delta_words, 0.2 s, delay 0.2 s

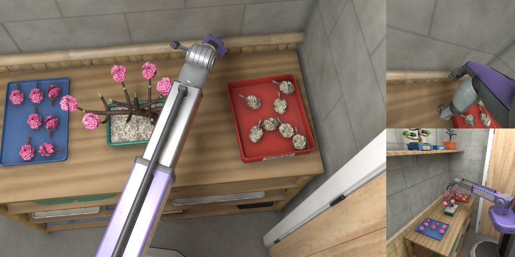R 34 1098 727, -16 98 15, 53 -5 85, 70, tips 15 5 122, 24 90 122, 6 90 123, -9 32 79, -18 32 70. Base. Camera 2053, 0 92 39, 100 0 0

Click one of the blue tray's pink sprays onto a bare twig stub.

R left 129 up 13 away 21 tipnear 5 cw 6 tipright 1 open 1t500500500i500500500m500500500r500500499l500500500 B500500500
